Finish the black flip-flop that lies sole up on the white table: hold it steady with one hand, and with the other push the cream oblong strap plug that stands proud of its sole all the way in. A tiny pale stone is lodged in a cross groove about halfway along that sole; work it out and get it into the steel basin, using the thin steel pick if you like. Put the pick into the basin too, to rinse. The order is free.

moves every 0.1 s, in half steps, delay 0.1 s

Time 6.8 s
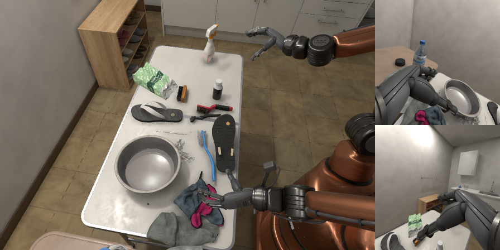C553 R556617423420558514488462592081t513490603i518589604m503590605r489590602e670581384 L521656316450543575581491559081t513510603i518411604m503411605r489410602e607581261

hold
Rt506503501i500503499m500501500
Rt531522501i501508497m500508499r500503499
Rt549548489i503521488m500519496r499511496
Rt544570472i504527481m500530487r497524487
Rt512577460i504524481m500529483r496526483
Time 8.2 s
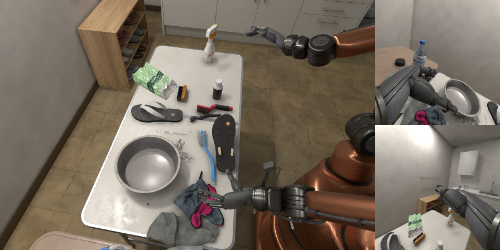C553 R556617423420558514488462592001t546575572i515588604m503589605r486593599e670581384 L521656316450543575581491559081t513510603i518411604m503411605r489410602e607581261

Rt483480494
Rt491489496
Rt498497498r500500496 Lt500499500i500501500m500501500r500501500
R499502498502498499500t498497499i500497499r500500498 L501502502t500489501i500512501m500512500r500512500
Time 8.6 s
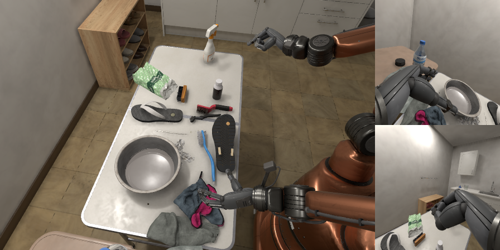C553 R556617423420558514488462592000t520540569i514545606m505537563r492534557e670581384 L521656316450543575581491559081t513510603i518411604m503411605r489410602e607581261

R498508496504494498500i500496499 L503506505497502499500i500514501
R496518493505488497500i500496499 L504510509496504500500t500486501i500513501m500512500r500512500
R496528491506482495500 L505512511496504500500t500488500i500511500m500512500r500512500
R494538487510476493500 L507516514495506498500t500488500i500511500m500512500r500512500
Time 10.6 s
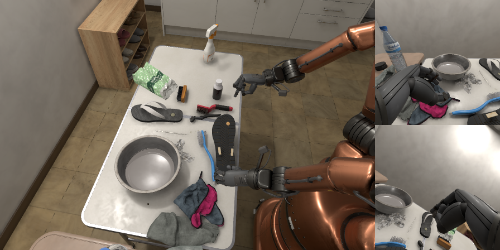C553 R548661405445580477417448518000t518537568i514540605m506537563r492534555e639582389 L534687342478572565595502530030t513482604i518440605m503440605r490439602e591590286

R489548478514468491500 L515538535488512497500
R488548479514468491500 L517536534488514497500
R488548479515468490500 L517538534486514498500
R489548478516470492500 L515538535486512498500
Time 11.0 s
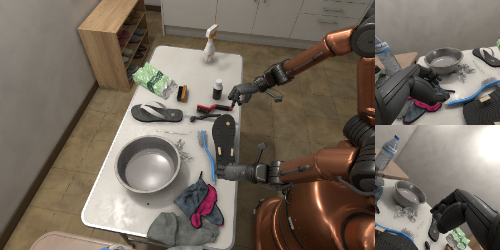C553 R546672400456586474412453492000t518537568i514540605m506537563r492534555e624585388 L538695349485579559598503521030t513482604i518440605m503440605r490439602e589594295

R490548480516470492500 L517538534488512497500
R489548478515468490500 L518536536488512497500
R488548479515468490500 L515536535486512498500
R488548479514468491500 L516536532486512498500
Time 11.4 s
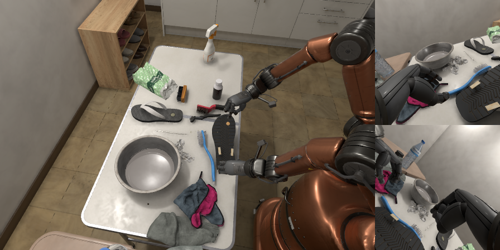C553 R544683395468592476414461466000t518537568i514540605m506537563r492534555e613591387 L541704356492585552599503511030t513482604i518440605m503440605r490439602e589598305

R489548478514470491500 L514532529488510499500
R489546477516470492500 L513528527490508498500
R489546478516468492500 L512526525490508498500
R489544481514470491500 L510522520492508497500
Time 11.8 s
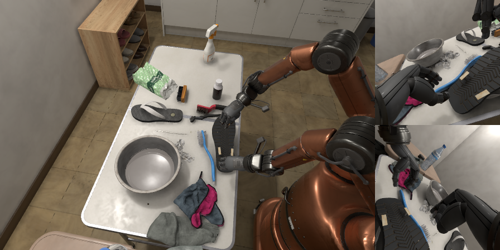C553 R542694391479596480423471443000t518537568i514540605m506537563r492534555e602597385 L544711363497590544600502503030t513482604i518440605m503440605r490439602e590603314

R489538483512476492500e461528479 L507516514495506498500
R493528486511482495500 L505514511496504500500
R497518488507488496500 L505510511496504500500
R497510495504492498500 L504506509
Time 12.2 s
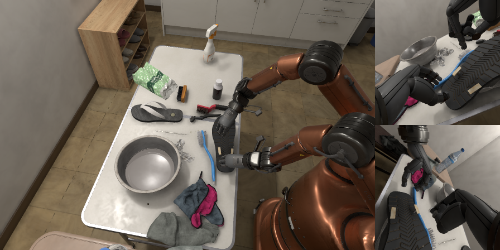C553 R540702387488598486434481427000t518537568i514540605m506537563r492534555e594603381 L546716366500592540600501498030t513482604i518440605m503440605r490439602e591606318

hold
R500500500
hold
hold
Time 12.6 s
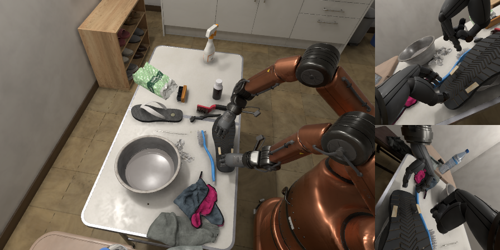C553 R540704387489599487436483425000t518537568i514540605m506537563r492534555e593604381 L547716367500592538600501497030t513482604i518440605m503440605r490439602e592606320

R501500497 L500506500
R500504496 L497518504500498500500
R499508494 L495530509
R498514492 L495540513502498499500
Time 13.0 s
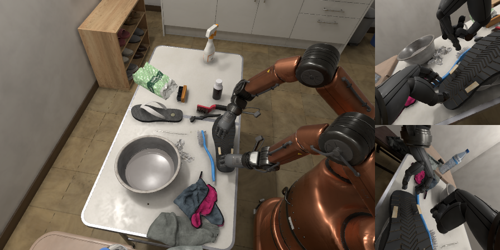C553 R540704386489598487436483425000t518537568i514540605m506537563r492534555e593605381 L546718367500592538600501498030t513482604i518440605m503440605r490439602e591608321

R497518488 L495538512502498499500
R495520485 L497532508e496528520
R497522484 L499522507e502522517
R497524484 L501516506e498516510
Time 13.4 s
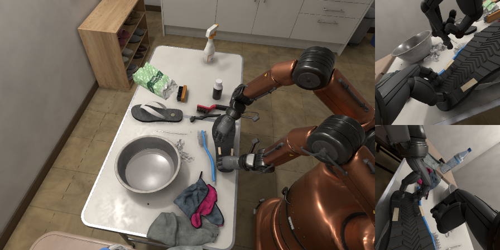C553 R539709383489598487436483425000t518537568i514540605m506537563r492534555e591607380 L545727370500592539600500499030t513482604i518440605m503440605r490439602e589615324

R497522484 L500510504
R496518487 L502512504500500500500
R497516490 Lt500499500m500497501
R497510495 L504512503
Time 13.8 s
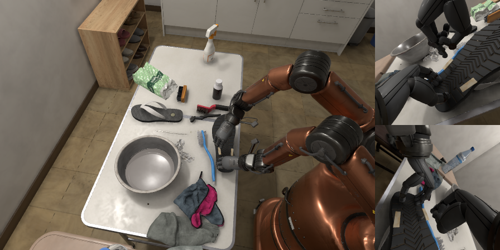C553 R538713380489598487436483425000t518537568i514540605m506537563r492534555e589609379 L545728371499592540600501500030t513483604i518440605m504441604r490439602e589616326

R498506496
Lt500498501m500496502
hold
hold
Lm500496502
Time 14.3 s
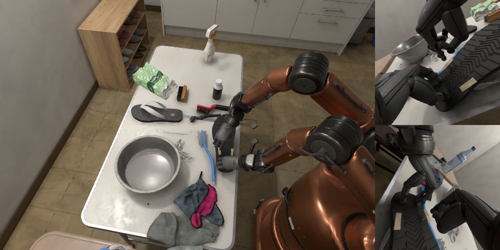C553 R538714379489598487436483425000t518537568i514540605m506537563r492534555e588610379 L545727371499592539600501499030t513482605i518439605m504440605r490439602e589616326

hold
R499500503
R497500504 Lm499495502
hold
R498500501
L502514504
Lt501500499
hold
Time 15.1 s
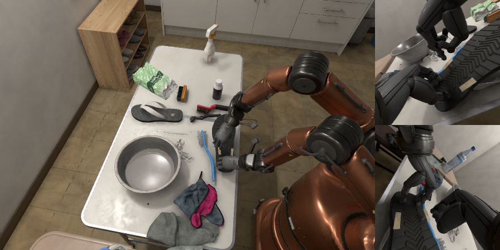C553 R538714379489598487436483425000t518537568i514540605m506537563r492534555e588610379 L545727371499592540600501499029t512482605i518439605m503440605r490439602e589616326

R502506504 L501510502m500494502
R504510505 L503506501m500494503
R504514505 Lm500494503
R504516505 Lm500494503
R503516505 L501506502t501500501
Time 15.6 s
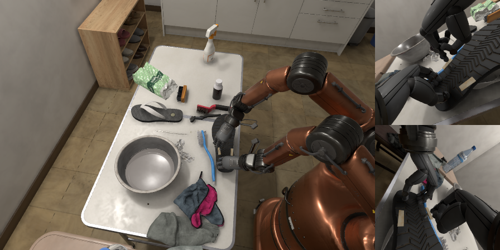C553 R539715380489598487436483425000t518537568i514540605m506537563r492534555e588611380 L545727371499592539600501500030t513481604i518439605m503440605r490439602e589616326

R500514504
R500512504
R501514506
R499518507 Lt500502500
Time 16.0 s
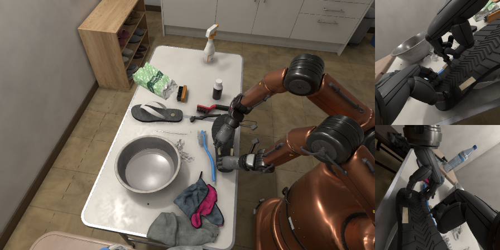C553 R539718381488598487436482425000t518537568i514540605m506537563r492534555e587613381 L545727370499592539600501500029t513481604i518439605m503439606r490439602e589616326

R498518505
R501518506
R501518506 Lm500494501
R500516504 Lt500503501
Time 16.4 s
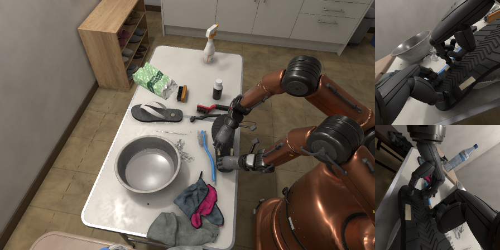C553 R539721382488598487436482425000t518537568i514540605m506537563r492534555e586615382 L545727370499592539600501500029t513481604i518439605m503439606r490439602e589616326

R500512504
hold
R499508503i500501500
hold
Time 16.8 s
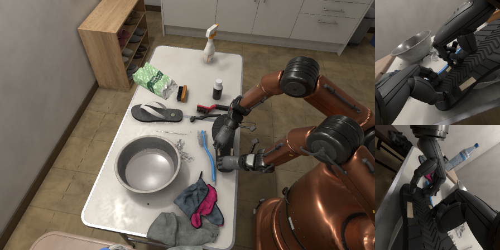C553 R539722382488598487436482425000t518537568i515540604m506537563r492534555e585617382 L545727370499592539600501500029t513481605i518439605m504439605r490439602e589616326

Lt500504500
Ri500500501
hold
R501504502
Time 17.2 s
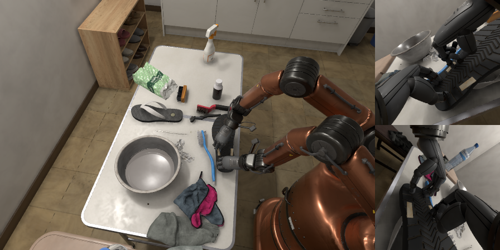C553 R539722382488598486436482425000t518537568i515540604m506537563r492534555e585617382 L545727370499592539600501500029t513481604i518439605m504439605r490439602e589616326

R500496500i499502501 Lt499504500
R499484498
R499466498 L502502499
R503450505i500499500 L502500499
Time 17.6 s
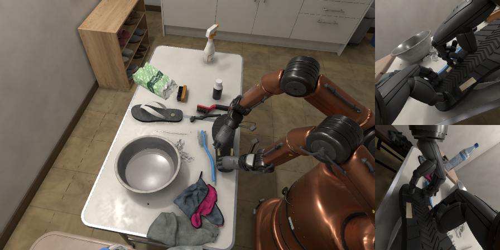C553 R539722382489598487436482425000t518537568i514540605m506537563r492534555e586615382 L545727371499592539600501500030t513482604i518439605m504439605r490439602e589616326

R503440521i500499500 L502498499t500502501
R501438530 L499496498t501497500i500501500m500501500
R501452529 Lt501491499i500504500m500504499
R501468520 Lt501487497i500506499m500506498
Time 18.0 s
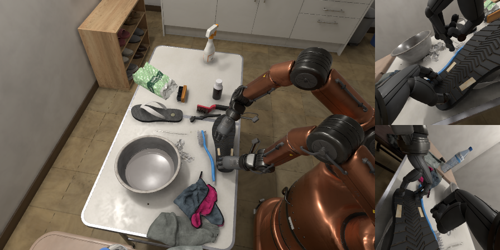C553 R539709386489598487436483425000t518537568i514540605m506537563r492534555e591608382 L545727370499592539600501499034t512485605i518439605m503436606r490439602e589616325

R500484509 Lt500501500i500499500m500501499
Lt500504501
hold
R500500500
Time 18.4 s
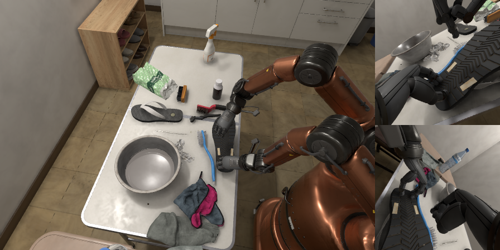C553 R539705388489598487436483425000t518537568i514540605m506537563r492534555e593606382 L545727370500592539600501499026t513479604i518441605m504440605r490439602e589616325

Lt500501500
hold
R502498499
hold
L502500499
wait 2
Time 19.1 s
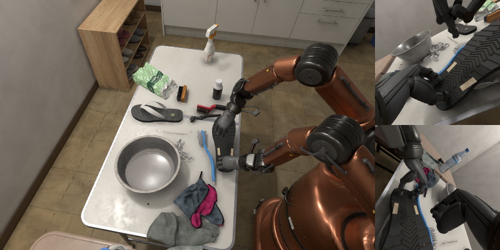C553 R539705388489598487436483425000t518537568i514540605m506537563r492534555e593605382 L545727370500592539600501499030t513482604i518440605m503439605r490439602e589616325

hold
Rt500500502i500503501
Rt499498516i498516503
Rt497482533i498533503
Rt496462534i499540500
Rt497458521i500536496
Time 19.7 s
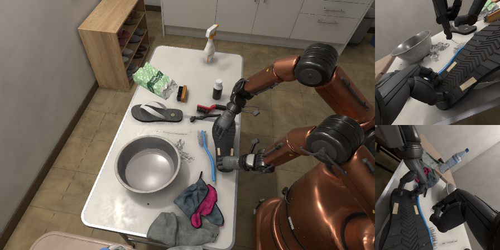C553 R539705388489598487436483425005t516531591i513560608m506537563r492534555e593605382 L545727370500592539600501499030t513482604i518440605m503439605r490439602e589616325

Rt497467506
Rt499483498
Rt499492498
hold
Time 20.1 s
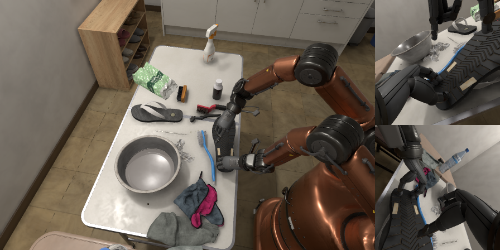C553 R539705388489598487436483425055t513493604i513585605m506537563r492534555e593605382 L545727370500592539600501499030t513482604i518440605m503439605r490439602e589616325

hold
hold
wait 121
R496500502501504502500t500503501i500499500 L500494500
R493498504504508503500t500509500i499492496e500496491 L499488498
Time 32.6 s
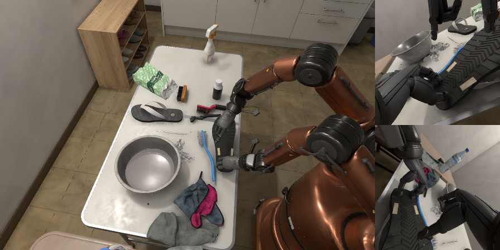C553 R539705388489598487436483425059t513489603i513585605m506537563r492534555e593605382 L545727370500592539600501499030t513482604i518440605m503439605r490439602e589616325

R486496507507514505500t500515495i499489491 L498484487504500498500
R479494508511522508500t500516489i500491489 L497482475506500499500
R472494511512528510500t500512488i501492488 L493486463509500500500
R467494514512530512500t500510491i501491493 L493490459513500498500
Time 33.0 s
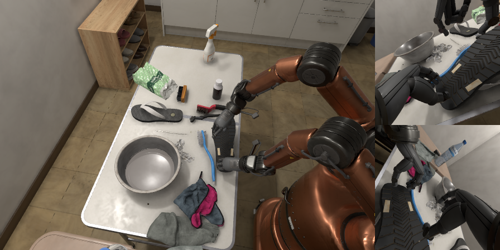C553 R535704390483598495428484433036t513506597i513572597m506537563r492534555e594604381 L545724367500591542600500499030t513482604i518440605m504439605r490439602e587613321

R466496517512532510500t500503499i500499500 L491494464510500497500
R465496515510534511500t500506499i500495499m500500498r500500499 L495496476506500499500
R466496517507536510500t501504499m499500500r499500500
R466498517506536508500t500507497i501491496m500500499r500500499 L501500497502500499500
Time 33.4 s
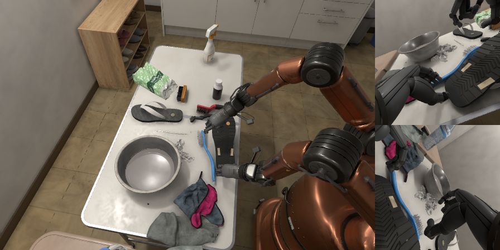C553 R528704394476597506416483449028t513512593i513568594m506537562r492534555e594602378 L543722361501588548600500499030t513482604i518440605m504439605r490439602e580612312

R465500515506534508500t500502499i500498499m500500501r500500501
R464502513504536507500t500503499i501494499m500500499r500500499e477514462
R463502516501536506500t501499500i500502501m500500501r500500501e474518461
R462504518498536505500e475522463
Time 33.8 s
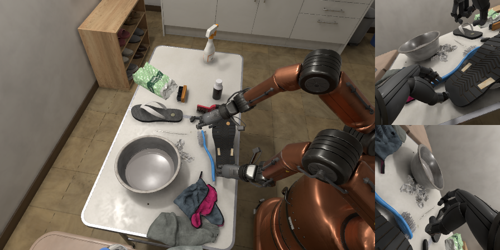C553 R520704398475595517405479476018t513518590i514560591m505537562r492534555e591603373 L543722360501588548600499499030t513482604i518440605m504439605r490439602e580612311

R462508518495536504500t500498500e475526468
R461510517495536504500e476528469
R461510517493536504500e476530474 L502498499
R464512518490536503500e477532480
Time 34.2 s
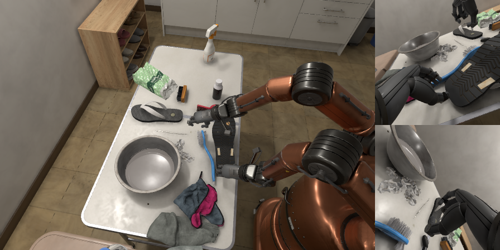C553 R511706402477595520403477502021t514516590i514562592m505537563r492534556e586609366 L543723360501588548600499499030t513482604i518440605m504439605r490439602e580612311

R464516518489536501500
R464518518487534500500
R462518518486534498500
R463520520483532497500
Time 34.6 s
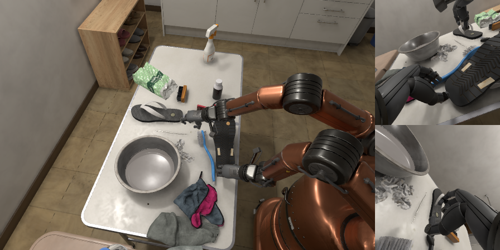C553 R503710406483597516407479530021t513516590i514563592m505537563r492534556e582616363 L544722360501588548600499499030t513482604i518440605m504439605r490439602e580612311

R464522518482530495500
R466524521480530496500
R465526519479528494500
R467528518479526494500
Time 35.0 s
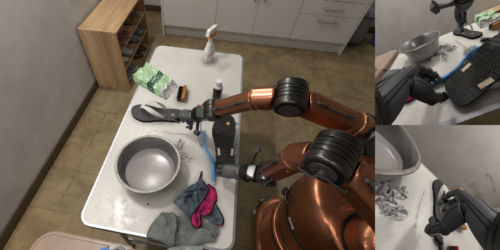C553 R497715409488599507415487551021t513516590i514563592m505537563r492534556e578624369 L544722360501588548600499499030t513482604i518440605m504439605r490439602e580612311

R467532514482522495500
R469538510485516496500
R474542506490510498500
R479542503496506500500
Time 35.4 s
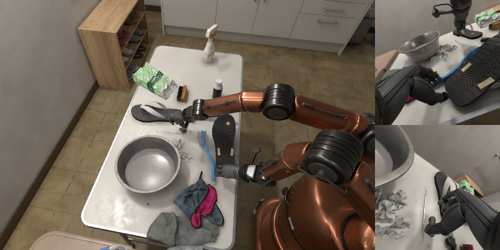C553 R489723413493600493425499566021t513516590i514563592m505537563r492534556e575638377 L544722360501588548600499499030t513482604i518440605m504439605r490439602e580612311

R486532498
R490522498
hold
R500502500
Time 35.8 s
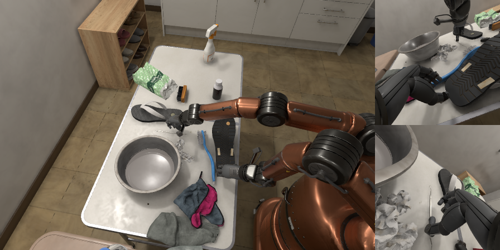C553 R486730413493599492426500567021t513516590i514563592m505537563r492534556e573648378 L544722360501588548600499499030t513482604i518440605m504439605r490439602e580612311

hold
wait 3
R498504501
R497510504500502500500
R495520507500504500500
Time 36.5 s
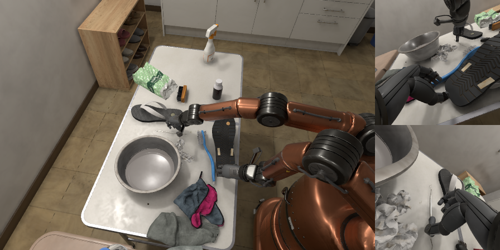C553 R486730413493599492426500567021t513516590i514563592m505537563r492534556e573649378 L544722360501588548600499499030t513482604i518440605m504439605r490439602e580612311

R494524510500504500500
R495522509
R496514506500502500500
hold
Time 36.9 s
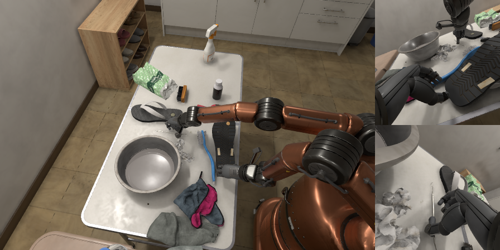C553 R485734414493599492428500569021t513516590i514563592m505537563r492534556e573657379 L544722360501588548600499499030t513482604i518440605m504439605r490439602e580612311

hold
hold
hold
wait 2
R500502500
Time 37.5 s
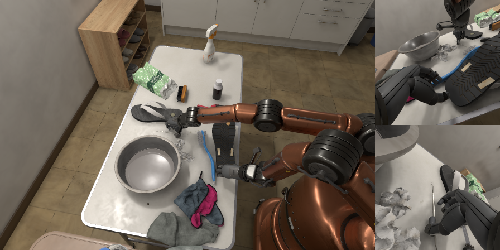C553 R484736415493599492428500570021t513516590i514563592m505537563r492534556e573658380 L544722360501588548600499499030t513482604i518440605m504439605r490439602e580612311

R500506500
R500508500
R500508500
R502508499
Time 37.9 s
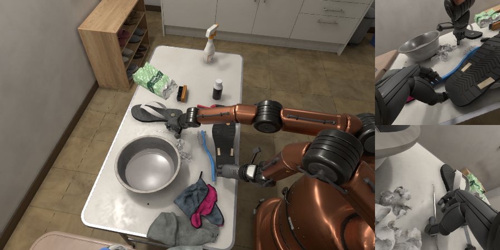C553 R484737415493599492428500570021t513516590i514563592m505537563r492534556e574660380 L544722360501588548600499499030t513482604i518440605m504439605r490439602e580612311

R502508499
R500500500
hold
hold
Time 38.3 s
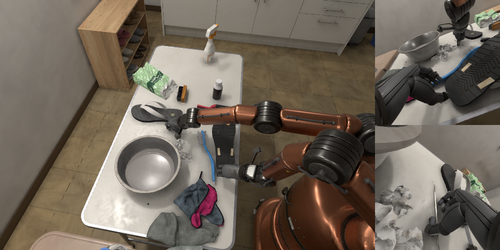C553 R484737415493599493428500570021t513516590i514563591m505537563r492534556e574661380 L544722360501588548600499499030t513482604i518440605m504439605r490439602e580612311

Ri499500500
hold
hold
Rt500501500i500499500
R502500499t501505500i501495500
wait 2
Rt500503500i500496500
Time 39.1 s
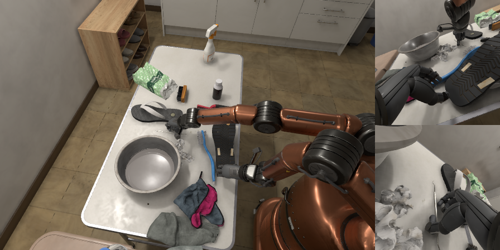C553 R484737415493599492428500570015t514520590i514558591m505537563r492534556e574661380 L544722360501588548600499499030t513482604i518440605m504439605r490439602e580612311

R500502500i500496500
Rt499497500i500496500
Ri501496500
Ri501496501
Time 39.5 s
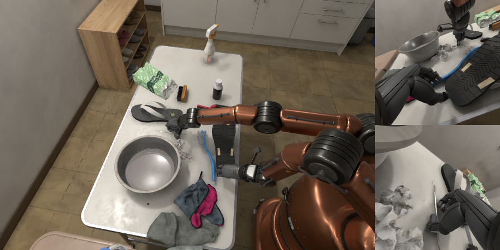C553 R484738415493599492428500570012t514521590i515554591m505537563r492534556e574661380 L544722360501588548600499499030t513482604i518440605m504439605r490439602e580612311

Ri500496501
Ri500496501
Ri500495500
Ri500495500
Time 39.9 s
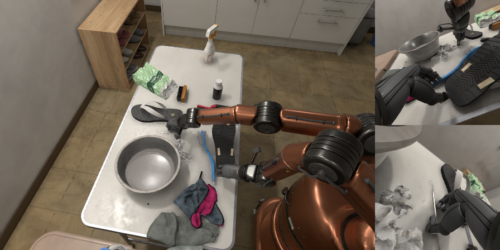C553 R484737415493599492428500570012t513518590i515549592m505537563r492534556e574661380 L544722360501588548600499499030t513482604i518440605m504439605r490439602e580612311

Ri500495500
Ri500496500
Rt500501500i500499500
Rt501504500i501498499m500500498r500500498
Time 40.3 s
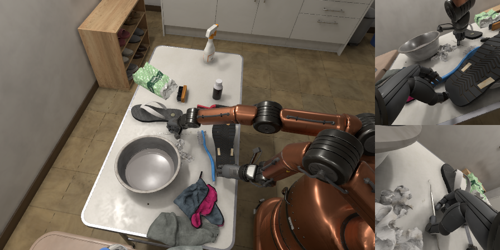C553 R484738415493599492428500570010t513518590i516544591m505537563r492534556e574661380 L544722360501588548600499499030t513482604i518440605m504439605r490439602e580612311

Rt501505499i501498498m500500497
Rr500500497
R500502500t500503500i500497499m500500497
Rt500502500m500500497r500500498
